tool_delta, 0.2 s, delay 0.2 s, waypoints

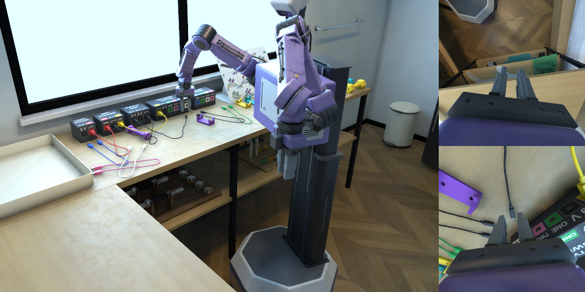R -178 745 1937, 0 100 5, -100 0 -7, 26. L 181 525 897, 0 100 0, 34 0 -94, 24. Base. Camera 801, 0 45 89, 100 0 0

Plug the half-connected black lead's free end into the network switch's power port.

R502501537 L500500500500499500500 B500500500
